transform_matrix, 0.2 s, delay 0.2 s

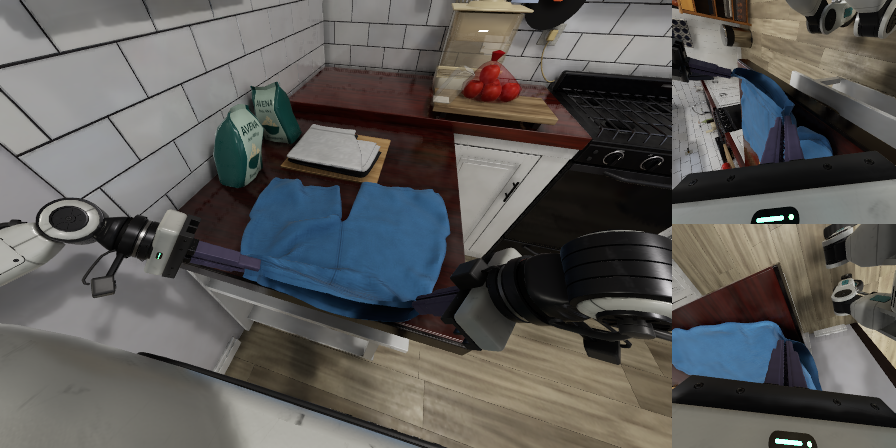R 337 -94 925, 21 32 -92, -86 52 -1, 3. L 334 243 924, 28 -74 -62, -26 56 -79, 3. Base. Head 14 49. Camera 146 20 1324, 64 16 -75, 25 -97 0
right matrix: -0.474 -0.855 0.209 0.337 -0.792 0.518 0.323 -0.094 -0.385 -0.012 -0.923 0.925; gripper: 0.003
left matrix: -0.924 -0.264 0.277 0.334 -0.380 0.558 -0.738 0.243 0.041 -0.787 -0.616 0.924; gripper: 0.003
base: 0.000 0.000 0.000
head: 0.249 0.848

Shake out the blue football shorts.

right matrix: -0.414 -0.901 0.128 0.321 -0.866 0.433 0.250 -0.093 -0.281 -0.007 -0.960 0.899
left matrix: -0.951 -0.218 0.221 0.294 -0.310 0.615 -0.725 0.243 0.022 -0.758 -0.652 0.900; gripper: 0.000
head: 0.250 0.846
